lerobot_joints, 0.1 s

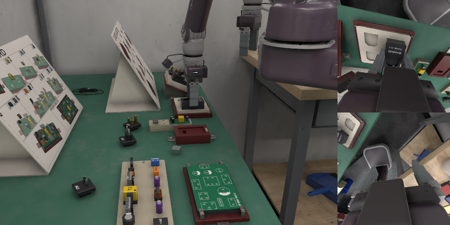R joints 27 16 25 128 1 11 -27, 294 -307 191, 0 0 -100, 0 -100 0, 94. L joints -39 55 28 69 0 28 -106, 407 -93 50, -1 1 -100, -58 81 1, 45. Torso joints 803. Base. Camera -36 801 422, 47 -79 -39, -86 -51 -1
{"right_j1.pos": 26.7, "right_j2.pos": 16.1, "right_j3.pos": 25.2, "right_j4.pos": 127.7, "right_j5.pos": 0.5, "right_j6.pos": 11.1, "right_j7.pos": -27.3, "right_grip.pos": 100, "left_j1.pos": -39.0, "left_j2.pos": 55.5, "left_j3.pos": 28.0, "left_j4.pos": 69.4, "left_j5.pos": 0.0, "left_j6.pos": 27.5, "left_j7.pos": -105.5, "left_grip.pos": 48, "t1.pos": 802.6, "forward.pos": 0.0, "left.pos": 0.0, "turn_left.pos": 0.0}

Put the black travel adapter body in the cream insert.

{"right_j1.pos": 26.7, "right_j2.pos": 16.1, "right_j3.pos": 25.3, "right_j4.pos": 127.7, "right_j5.pos": 0.5, "right_j6.pos": 11.1, "right_j7.pos": -27.3, "right_grip.pos": 100, "left_j1.pos": -39.0, "left_j2.pos": 56.3, "left_j3.pos": 28.0, "left_j4.pos": 68.8, "left_j5.pos": 0.1, "left_j6.pos": 27.2, "left_j7.pos": -105.6, "left_grip.pos": 37, "t1.pos": 802.7, "forward.pos": 0.0, "left.pos": -0.1, "turn_left.pos": 0.0}
